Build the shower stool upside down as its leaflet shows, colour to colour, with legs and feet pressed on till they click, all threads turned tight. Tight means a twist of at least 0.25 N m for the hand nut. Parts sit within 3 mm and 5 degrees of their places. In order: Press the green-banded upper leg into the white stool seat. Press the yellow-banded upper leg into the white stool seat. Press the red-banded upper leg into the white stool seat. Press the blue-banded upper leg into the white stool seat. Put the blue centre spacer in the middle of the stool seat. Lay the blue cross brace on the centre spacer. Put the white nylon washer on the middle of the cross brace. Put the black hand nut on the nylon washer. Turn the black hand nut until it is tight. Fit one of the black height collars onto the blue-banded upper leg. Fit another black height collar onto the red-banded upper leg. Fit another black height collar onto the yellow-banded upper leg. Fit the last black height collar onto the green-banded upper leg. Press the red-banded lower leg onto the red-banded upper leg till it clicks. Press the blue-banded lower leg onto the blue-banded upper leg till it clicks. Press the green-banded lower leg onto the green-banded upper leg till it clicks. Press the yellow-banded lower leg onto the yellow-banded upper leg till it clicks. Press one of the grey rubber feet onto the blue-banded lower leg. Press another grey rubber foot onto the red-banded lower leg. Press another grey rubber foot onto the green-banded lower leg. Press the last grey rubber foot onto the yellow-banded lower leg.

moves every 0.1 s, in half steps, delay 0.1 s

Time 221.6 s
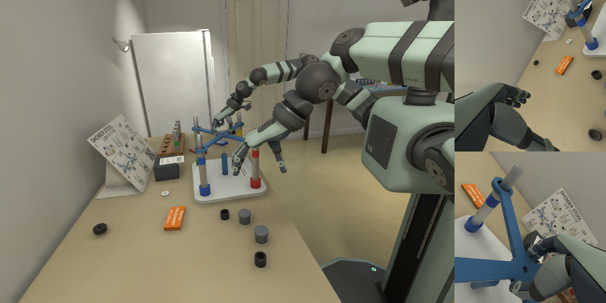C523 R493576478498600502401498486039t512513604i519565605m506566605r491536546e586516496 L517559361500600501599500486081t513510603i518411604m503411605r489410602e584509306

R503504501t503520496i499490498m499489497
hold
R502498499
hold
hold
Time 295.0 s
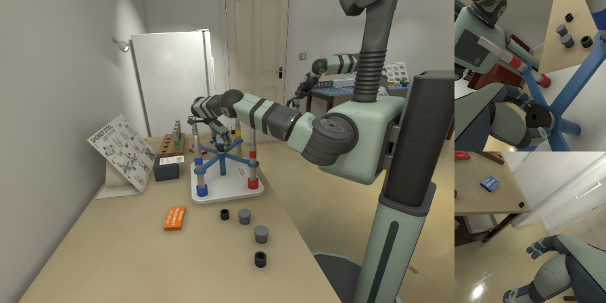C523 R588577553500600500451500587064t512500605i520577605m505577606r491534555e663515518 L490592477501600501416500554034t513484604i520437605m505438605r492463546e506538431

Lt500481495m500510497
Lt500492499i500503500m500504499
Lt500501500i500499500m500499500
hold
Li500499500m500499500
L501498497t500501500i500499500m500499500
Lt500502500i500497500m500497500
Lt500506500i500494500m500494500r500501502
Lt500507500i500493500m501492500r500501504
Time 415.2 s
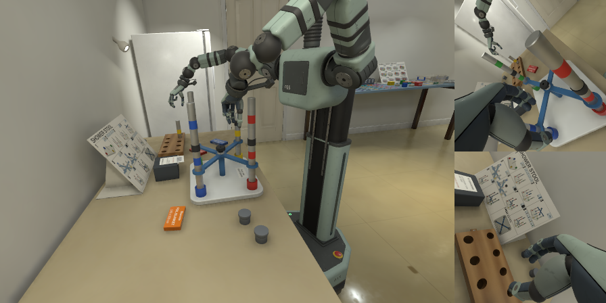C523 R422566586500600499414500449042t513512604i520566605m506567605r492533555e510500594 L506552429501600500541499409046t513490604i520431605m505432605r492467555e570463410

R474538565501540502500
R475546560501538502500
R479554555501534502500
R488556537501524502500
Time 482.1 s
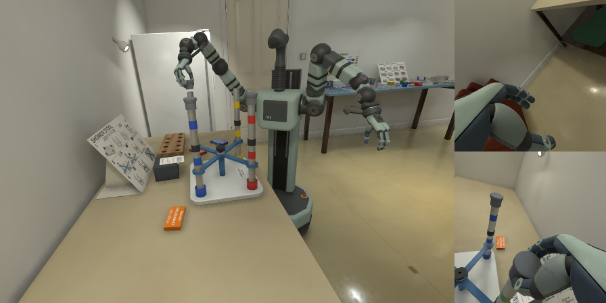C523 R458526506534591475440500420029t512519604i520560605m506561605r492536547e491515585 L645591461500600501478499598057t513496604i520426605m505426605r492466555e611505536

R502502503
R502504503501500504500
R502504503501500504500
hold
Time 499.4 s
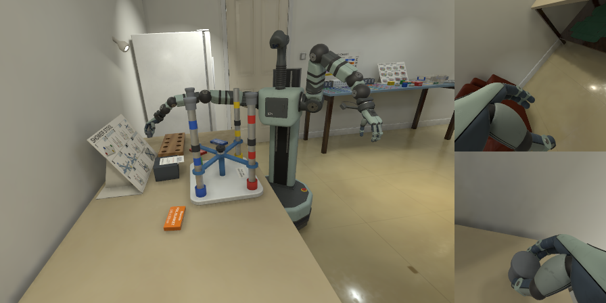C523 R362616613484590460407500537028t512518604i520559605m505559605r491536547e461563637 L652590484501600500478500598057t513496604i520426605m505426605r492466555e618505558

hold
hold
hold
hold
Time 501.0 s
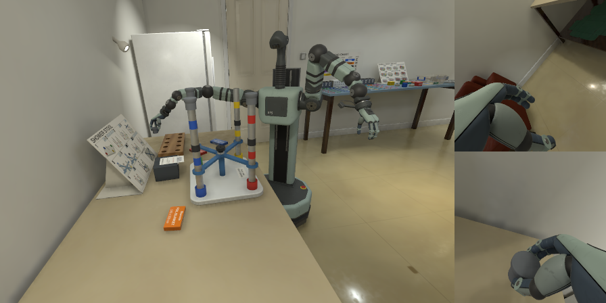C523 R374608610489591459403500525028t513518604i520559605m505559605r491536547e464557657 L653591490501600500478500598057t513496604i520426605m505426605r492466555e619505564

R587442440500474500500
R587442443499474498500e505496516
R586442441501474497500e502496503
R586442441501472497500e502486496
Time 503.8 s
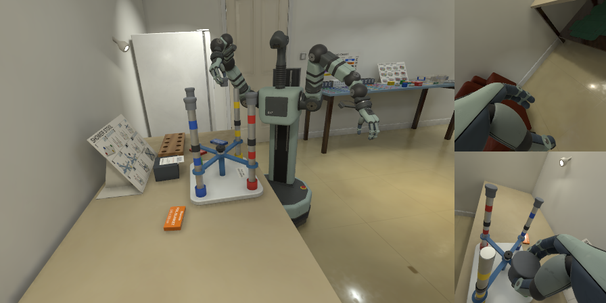C523 R498526523537591480451500413028t512519604i520560605m505559605r491536547e504511615 L653591489501600500478500598057t513496604i520426605m505426605r492466555e618505564

R553496465497484499500e537514451
R524524486497494499500
R504524499
hold
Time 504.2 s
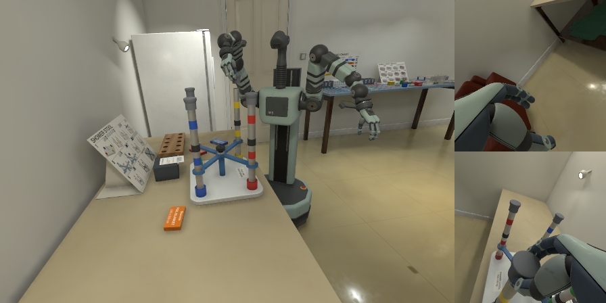C523 R510524515539591484462500407028t512519604i520560605m505559605r491536547e512513605 L654591489501600501478499598057t513496604i520426605m505426605r492466555e618505564

R501502504500500500500
hold
hold
R498498504
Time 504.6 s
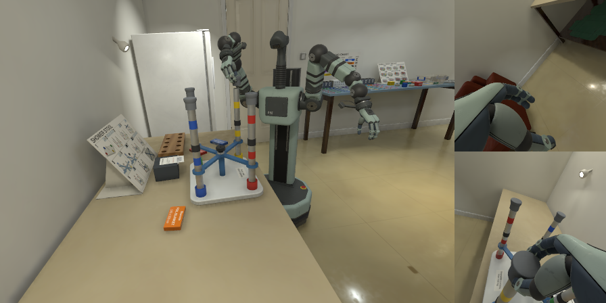C523 R510526515539591484462500407028t512519604i520560605m505559605r491536547e511513605 L653591489501600501478500598057t513496604i520426605m505426605r492466555e618505564

R498498504
R499500503
R499504503499500503500
R498508504
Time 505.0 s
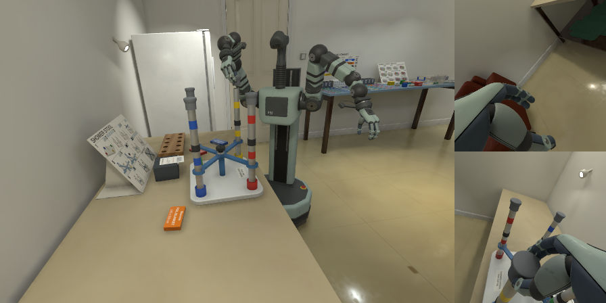C523 R509526515539591484462500407028t512519604i520560605m505559605r491536547e511513605 L653591489501600501478500598057t513496604i520426605m505426605r492466555e619505564

R496508505498500504500
R497508507
R499508506
R499508503t502511498m500495498
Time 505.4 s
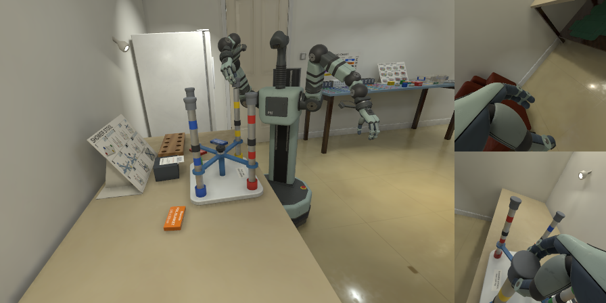C523 R509528515537591483462498407029t512518604i521560605m505559605r491536547e508513607 L653591489501600501478500598057t513496604i520426605m505426605r492466555e619505564

R499510503
R499510503
R501508504
R501506504
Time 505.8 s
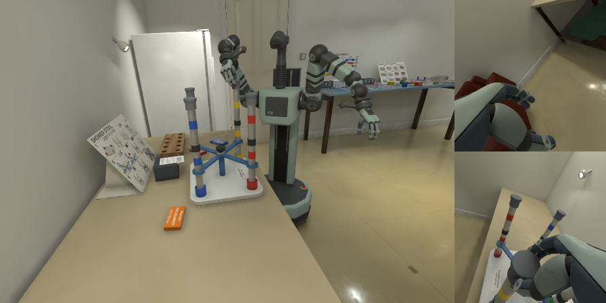C523 R509530515537591483462498408030t513517604i521560605m505559605r491536547e506514608 L653591489501600501478500598057t513496604i520426605m505426605r492466555e619505564

hold
R499500503
hold
hold
hold
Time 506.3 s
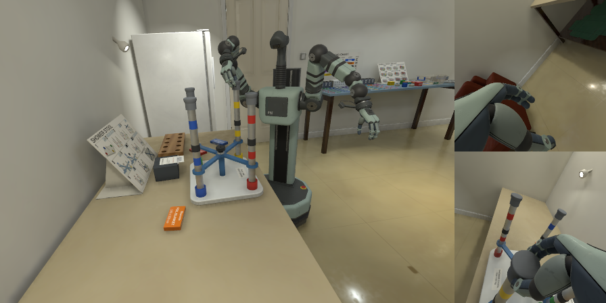C523 R509531515537591483462498407030t513517604i521560605m505559605r491536547e505514608 L653591489501600501478500598057t513496604i520426605m505426605r492466555e619505564

hold
R498500504
R496500505
hold
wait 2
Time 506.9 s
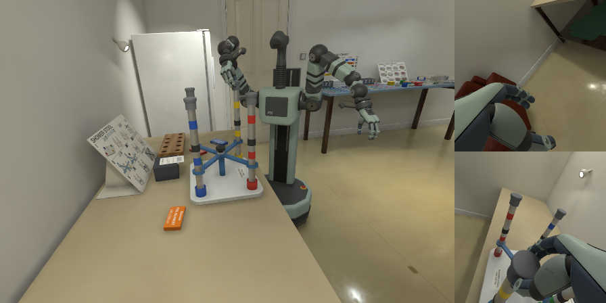C523 R508531515537591483462498407030t513517604i521560605m505559605r491536547e505514609 L653591489501600501478500598057t513496604i520426605m505426605r492466555e619505564

R501504504t501519495i499490498m500492497r500500501
R501516504t502530490i498484496m499486495
R502528503t503534487i497482495m499484494
R503528501499498503500
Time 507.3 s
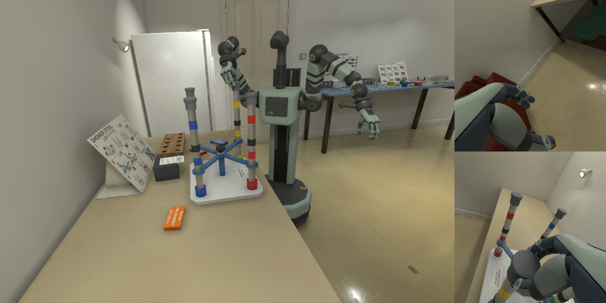C523 R508532515537591483462498408029t513518604i521560605m505559605r491536547e503514609 L653591489501600501478500598057t513496604i520426605m505426605r492466555e619505564

R501522502i497481495m500484494
R501520502r500500499
R500522500
R500522500
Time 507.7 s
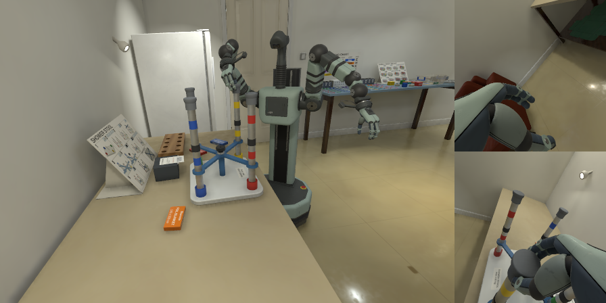C523 R509535515536592482463496407028t514519604i520561606m504559605r491536547e500515610 L653591490501600500478500598057t513496604i520426605m505426605r492466555e618505564

R500522500
hold
R500522500
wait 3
R500498500
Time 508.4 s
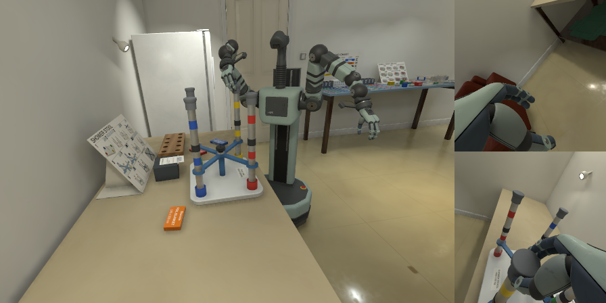C523 R509535515536591481463496407028t514519604i520561606m504559605r491536547e500516611 L653591490501600500478500598057t513496604i520426605m505426605r492466555e618505564

R500496500
hold
R501498504
hold
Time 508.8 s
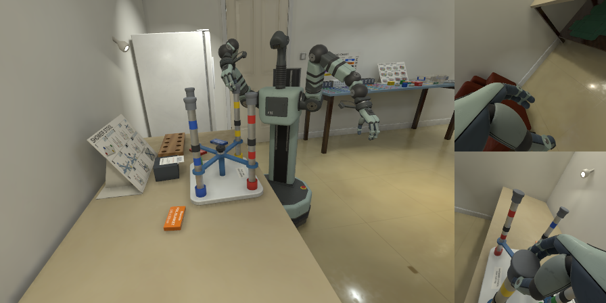C523 R509535515536592483463498407028t513519604i520560606m504559605r491536547e502515610 L653591489501600501478500598057t513496604i520426605m505426605r492466555e618505564

hold
hold
R501496502
R499494503
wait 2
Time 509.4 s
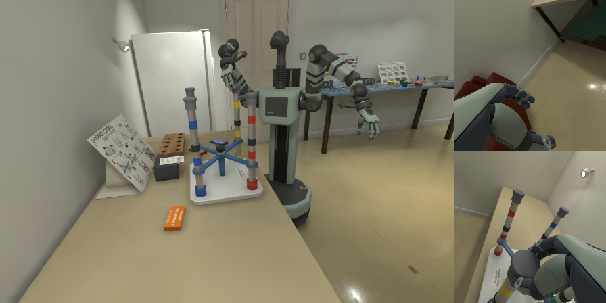C523 R509535515536592483463498407028t513519604i520561606m504559605r491536547e502515609 L653591489501600501478500598057t513496604i520426605m505426605r492466555e618505564

hold
hold
hold
R501498504t504533486i498481494
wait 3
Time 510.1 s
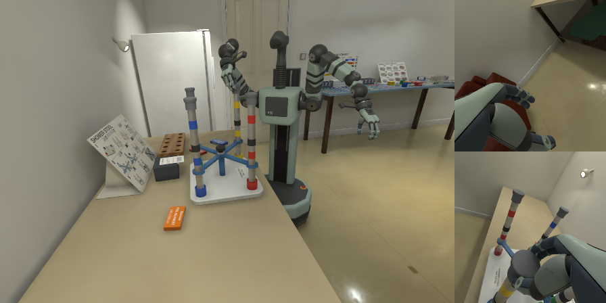C523 R509535515536592483463498407028t513519604i520560606m504559605r491536547e502515610 L653591489501600501478500598057t513496604i520426605m505426605r492466555e619505564

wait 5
R499496503t502518495i499490498m500491497
R499494503t499500500i500499500m500499500
Rt500499500i500501500m500501500
hold
R501496504t501501500i500501500m500501500
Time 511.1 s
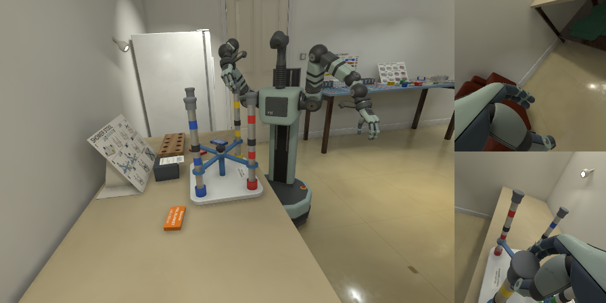C523 R509534515536592483463498407032t512516604i520562606m504560605r491536547e502515609 L653591489501600501478500598057t513496604i520426605m505426605r492466555e619505564

Rt501500500i500501500m500501500
Rt501497500i500504500m500505500
Rt500493499i500508499m501509500r500499504
Rt500490500i499510499m501511500r501498506
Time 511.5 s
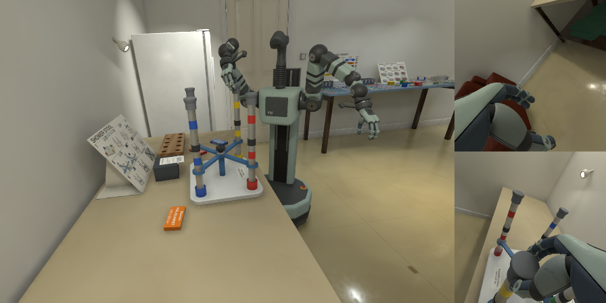C523 R509534515536592483463497407037t513514604i520565606m504563605r491536547e502515610 L653591489501600501478500598057t513496604i520426605m505426605r492466555e619505564

Rt500490500i500509499m501511500r501498507
Rt500494500i500504500m501506500
R499498503t500498500m500502500r500500503
R499490503
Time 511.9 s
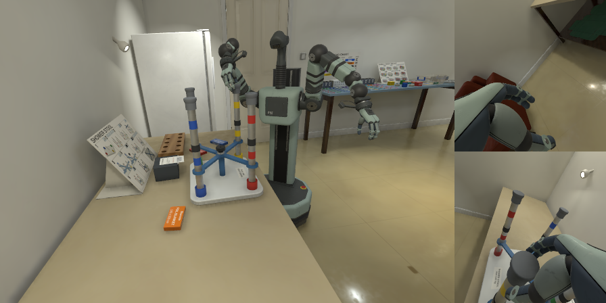C523 R509534515536592483463497407058t513504604i520575605m505575605r492534554e502515610 L653591489501600501478500598057t513496604i520426605m505426605r492466555e618505564

R499480503
R501470502
R501464504
R495458511
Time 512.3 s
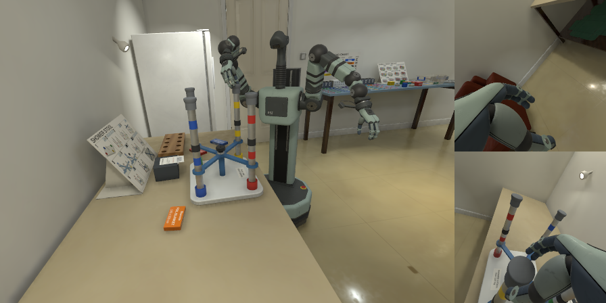C523 R509529515536592483463498407057t513504604i520574605m505574605r492534555e506514608 L653591489501600501478500598057t513496604i520426605m505426605r492466555e618505564

R485456522
R468470545
R449490567
R432504583
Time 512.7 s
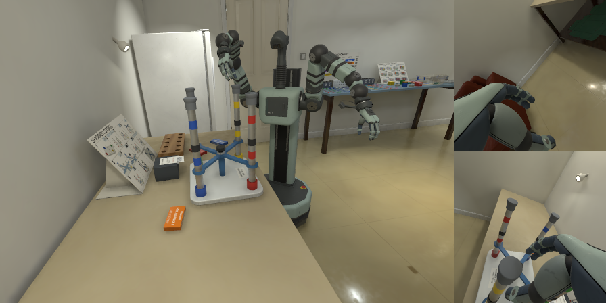C523 R505523521536592483463497407057t513504604i520574605m505574605r492534555e510511609 L654591489501600501478499598057t513496604i520426605m505426605r492466555e618505564

R434508585
R439508581
R445508572
R456506557
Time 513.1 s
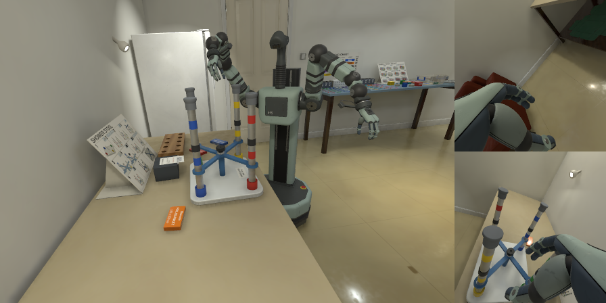C523 R491524537536592483463497407057t513504604i520574605m505574605r492534555e497511625 L653591489501600501478500598057t513496604i520426605m505426605r492466555e618505564

R468504543
R485502524
hold
hold
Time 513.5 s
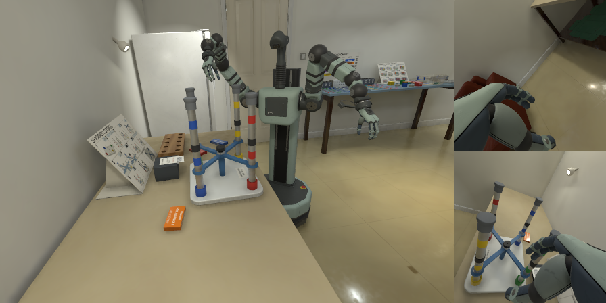C523 R485525544536592483463497407057t513504604i520574605m505574605r492534555e492512633 L653591489501600501478500598057t513496604i520426605m505426605r492466555e619505564

hold
hold
hold
R501498502
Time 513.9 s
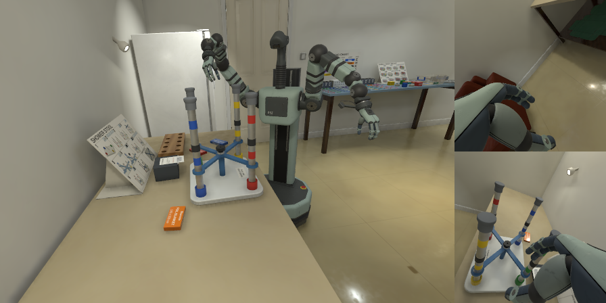C523 R485525544536592483463498407057t513504604i520574605m505574605r492534555e492512633 L653591489501600501478500598057t513496604i520426605m505426605r492466555e618505564

hold
hold
hold
hold
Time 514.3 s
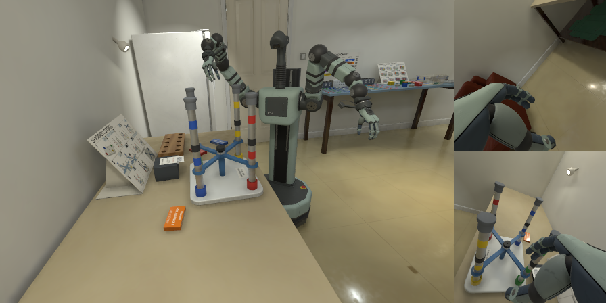C523 R485525544536592483463497407057t513504604i520574605m505574605r492534555e492512633 L653591489501600501478500598057t513496604i520426605m505426605r492466555e618505564

done
